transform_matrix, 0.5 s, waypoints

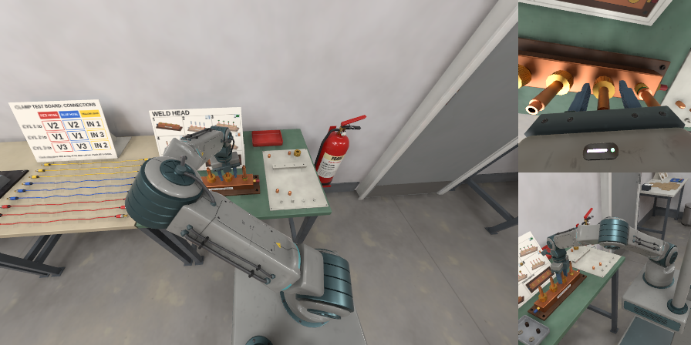R 498 265 72, 1 0 -100, 26 -96 0, 52. Base. Head -2 50. Camera 1 147 677, 65 -3 -76, -4 -100 0
matrix: 0.964 0.264 0.010 0.498 0.264 -0.964 0.001 0.265 0.010 0.002 -1.000 0.072; gripper: 0.052
base: 0.000 0.000 0.000
head: -0.043 0.866

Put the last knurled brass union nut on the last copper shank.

matrix: 0.954 0.298 0.003 0.500 0.298 -0.954 -0.006 0.261 0.001 0.007 -1.000 0.157
base: 0.000 0.000 0.001
head: -0.041 0.866
